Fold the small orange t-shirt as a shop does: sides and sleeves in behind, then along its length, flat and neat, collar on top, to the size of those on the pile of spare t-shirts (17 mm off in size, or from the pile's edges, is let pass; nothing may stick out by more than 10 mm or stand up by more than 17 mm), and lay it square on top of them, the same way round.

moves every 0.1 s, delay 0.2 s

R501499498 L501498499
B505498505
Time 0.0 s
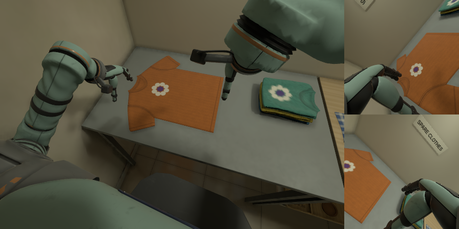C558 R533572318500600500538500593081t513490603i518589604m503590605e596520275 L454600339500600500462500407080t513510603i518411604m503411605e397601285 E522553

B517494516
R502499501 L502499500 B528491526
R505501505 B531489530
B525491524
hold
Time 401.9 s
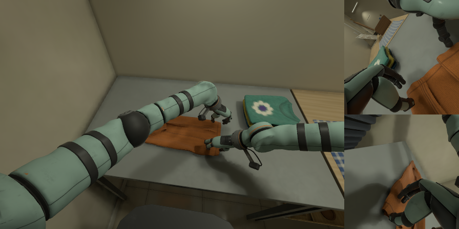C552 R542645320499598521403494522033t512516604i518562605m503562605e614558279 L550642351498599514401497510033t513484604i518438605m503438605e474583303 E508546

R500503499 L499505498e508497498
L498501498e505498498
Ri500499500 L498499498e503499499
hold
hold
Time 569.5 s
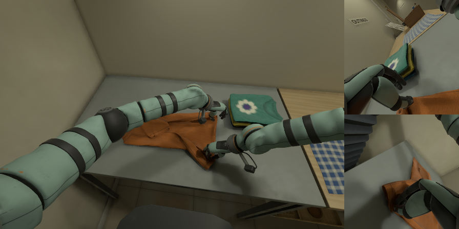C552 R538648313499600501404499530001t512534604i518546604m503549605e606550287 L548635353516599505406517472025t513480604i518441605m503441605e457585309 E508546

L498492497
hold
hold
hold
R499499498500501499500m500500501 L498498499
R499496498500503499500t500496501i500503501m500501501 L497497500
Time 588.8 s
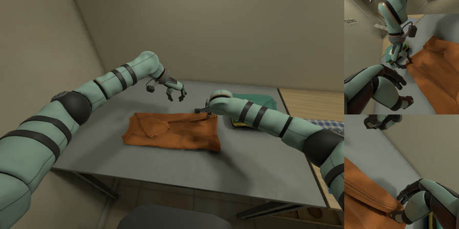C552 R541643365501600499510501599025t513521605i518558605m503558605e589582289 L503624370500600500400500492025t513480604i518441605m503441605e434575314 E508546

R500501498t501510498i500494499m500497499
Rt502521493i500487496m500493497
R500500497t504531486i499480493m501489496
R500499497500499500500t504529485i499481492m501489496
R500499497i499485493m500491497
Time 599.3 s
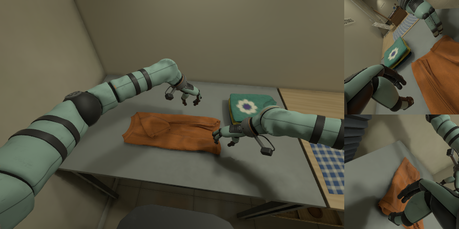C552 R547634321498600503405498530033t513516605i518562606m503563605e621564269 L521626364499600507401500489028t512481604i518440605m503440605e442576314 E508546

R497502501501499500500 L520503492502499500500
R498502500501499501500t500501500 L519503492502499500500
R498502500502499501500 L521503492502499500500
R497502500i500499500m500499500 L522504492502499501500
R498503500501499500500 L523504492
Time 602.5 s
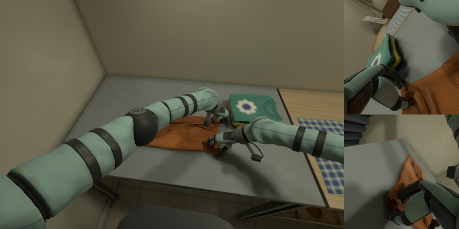C551 R546647323496600506404495528031t513517605i518561605m504561605e617574270 L551647356494599513401496485029t512482605i518440605m503439605e479579303 E508546

R499500499 Lt501502500
Rm499500500
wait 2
Rt500502500i500499500 L497499498t501498500i500501500
R498501500t500509498i500494499m500497499 L496499498t501487497i499508498m500503499
R497501500t499504500i500496500m500496500 L496500499t500499500i500501500m500501500
R497500500t500509499i500494499m500497500 L496500499t500498500i500501500
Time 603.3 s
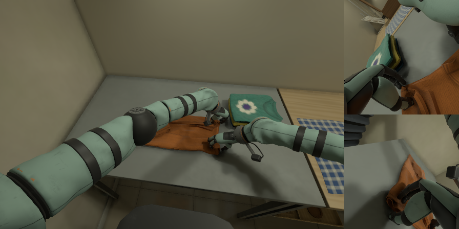C551 R545647323496600506404495528028t513519604i518560605m503561605e617574270 L551647356494599513401496485026t513479604i518441605m503440605e478579304 E508546

R498500500t502520494i500486496m501493498 L497499498t501487496i500508498m500504499
R498501500t504533485i499477491m501488496 L496499498t503473489i499519494m501510497
R497500500501499500500t504530484i499478491m501488496 L496499499t505467484i499523491m501513496
Rt503522487i499482492m500491497 L496499499t504475487m500510497
R497500499t504522487m500492497 L496498498i499517492m500508497
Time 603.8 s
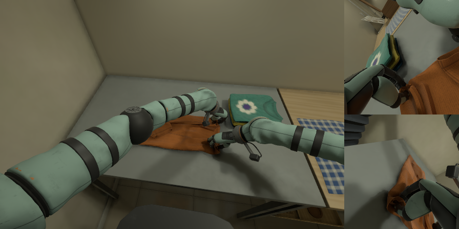C552 R544647324496600507404495527000t513537600i516549603m504550603e617575271 L550648356494599513401496485002t513464600i517451603m504448603e476580304 E508546

Ri498481491 L496498498t504477487i499519492m500508497
R497499499t504522487m500492497 L496499498t504476486m500509497
R497499499i495482491 L496500498t504479488
R497500500t504523487i496481491m500491497 L496500499t506478487i497518491m501510497
R497500500i497480491 L496499499i498519490
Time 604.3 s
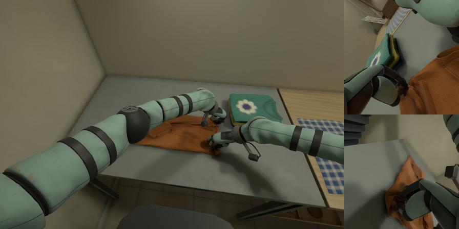C551 R543647324496600507404494527000t512539600i520548604m504548603e616575271 L548648356494599513401496485000t510460599i518453603m502450603e473580305 E508546

R497500500i497479490m501491497 L496499498t507478487i498520490m502511496
Rt505525485i497478489m501490496 L497500499
Lt506477486i497520490
Ri498477488m500489495 L498500499m500512495
Rt506526484 Li497520490
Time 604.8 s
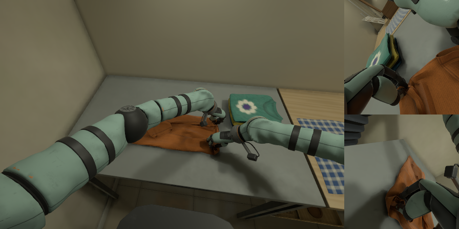C551 R543647324496600507404494527000t512538601i518547605m504548604e616575272 L548648356494599513401496485000t511460600i519453604m504450604e472581306 E508546

hold
Rt506527484 Lt507476486i497521490
Lt507476485i497521489m502512495
Lt507475485
Rt506527483i498477487m501488494 Lm502513494
R498499499 L497499499500500499500i497521488
R498496499499500499500 L497496499
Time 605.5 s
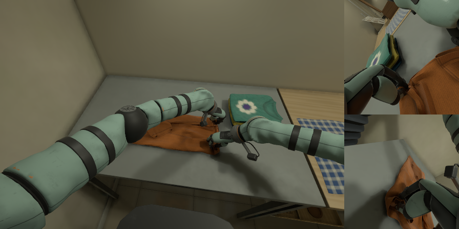C551 R543647324496600507404494527000t511538602i518547605m504548604e616575272 L548648356495599513401497485000t510460601i519454604m503450605e472581306 E508546

R497492499 L496491499
R495487499500500498500 L495486500500500499500i497522488
R493484499500500498500i498476487 L494483500t507475484
R491483499500500498500 L492481500500501499500
R489483499500500498500 L489482500
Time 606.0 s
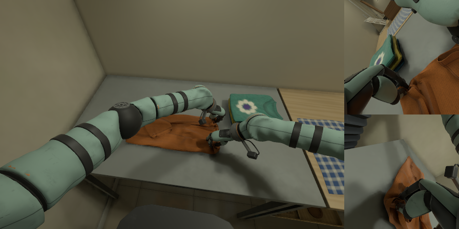C552 R541643324498600506404497527000t511538602i518547605m505548605e616571273 L546643356496599513401498485000t510460601i519454605m502450605e467579309 E508546

R487484500500500498500t506528482 L488484501500501498500
R487487500 L488487501
R488490500500500499500 L488489500500501499500
R491493500500500499500 L491492500
R494494500 L493495500
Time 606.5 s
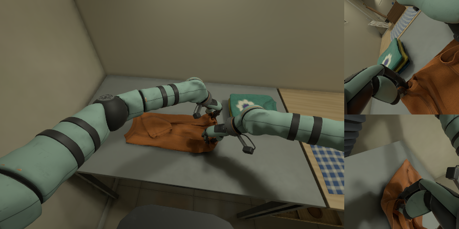C552 R535636324501600506404500527000t511538602i518546605m505548605e614567277 L541635357499599514401500487000t510460601i519454605m502450605e457576312 E508546

R496496499t506529482 L496497499
R498498499
hold
hold
hold
hold
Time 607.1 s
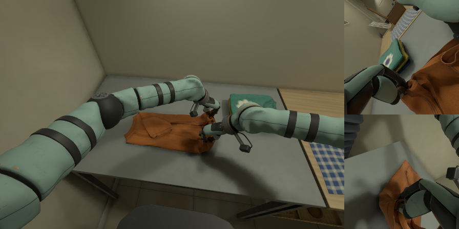C552 R534634324502600506404500527000t511538602i518546605m505548605e613567278 L539635357499599514401500487000t510460601i519454605m502450605e456576313 E508546

L498498498
hold
hold
L499498499
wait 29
Rt507530481
hold
hold
hold
hold
hold
hold
hold
hold
hold
hold
hold
hold
R501500499 L501499498
R504501498 L504501498
R508502498500501501500 L507503497500499501500
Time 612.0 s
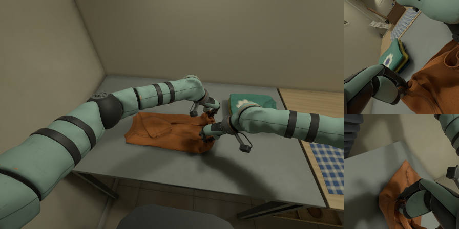C552 R534635324502600506404500527000t511537602i518545605m505548605e613567278 L539634357499599514401500487000t510460601i519454605m502450605e456576313 E508546

R511504497500501502500 L510504496500499502500
R512507497500500503500 L512506497500499502500
R513510497501500503500 L513508497500499502500
R512510497501500503500 L512510497500499502500t507474484
R510510497 L510510496500500502500
